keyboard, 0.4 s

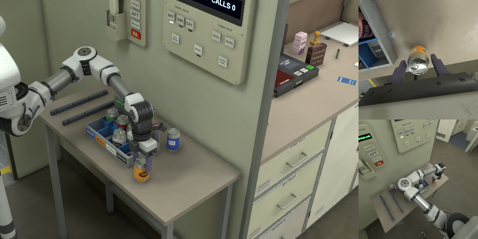R -90 1078 1303, 0 100 0, 68 0 -73, 64. Base. Camera 1152, 2 56 83, 100 -4 0

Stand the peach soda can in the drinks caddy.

> r8 x22
